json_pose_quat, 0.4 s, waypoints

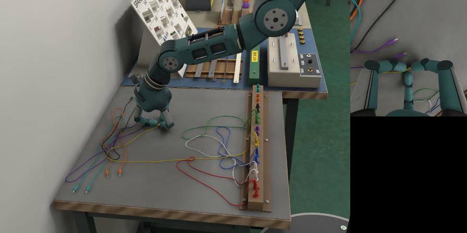R 531 -13 0, -7 -23 -97, -97 -23 12, 13, tips 0 -15 136, 13 8 136, -13 7 136. Base. Camera 289 978 677, 16 -83 -54, -99 -16 -6
{"arm": {"position": [0.531, -0.013, 0.000], "rotation": [0.112, 0.782, -0.611, 0.046], "gripper": 0.013, "thumb": [0.000, -0.015, 0.136], "index": [0.013, 0.008, 0.136], "middle": [-0.013, 0.007, 0.136]}, "base": [0.000, 0.000, 0.000]}

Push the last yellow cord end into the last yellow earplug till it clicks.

{"arm": {"position": [0.530, -0.013, -0.002], "gripper": 0.004, "thumb": [0.000, -0.010, 0.137], "index": [0.009, 0.006, 0.136], "middle": [-0.009, 0.005, 0.137]}}
